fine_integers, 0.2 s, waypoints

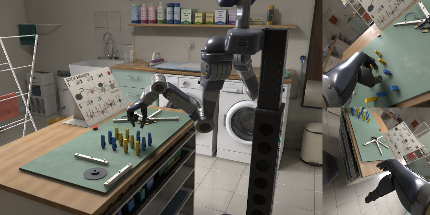R 270 -402 173, 0 0 -100, 71 71 0, 96, tips 15 -12 123, 21 106 124, 4 106 125, -13 107 122, -28 104 102. L 421 260 114, 1 1 -100, -100 0 -1, 14, tips 15 -27 124, 15 -67 126, 6 -44 74, -10 -40 66, -21 -39 60. Base. Camera -249 1390 603, 42 -86 -30, -90 -43 -1
27016,-40177,17259,11973,29024,67,9600,1494,-1203,12306,2109,10565,12424,397,10633,12532,-1253,10668,12163,-2813,10436,10223,42061,25995,11435,-22091,22158,-84,1365,1507,-2678,12416,1528,-6723,12554,643,-4363,7420,-970,-4038,6553,-2141,-3920,5963,0,0,0

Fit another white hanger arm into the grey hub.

27018,-40183,17231,11979,29027,69,9600,1492,-1200,12307,2113,10562,12425,393,10631,12533,-1256,10666,12164,-2816,10434,10224,40368,31845,11403,-22090,22155,-30,1344,1489,-2667,12416,1483,-6714,12549,629,-4380,7379,-972,-4042,6569,-2101,-3930,5915,-2,20,1
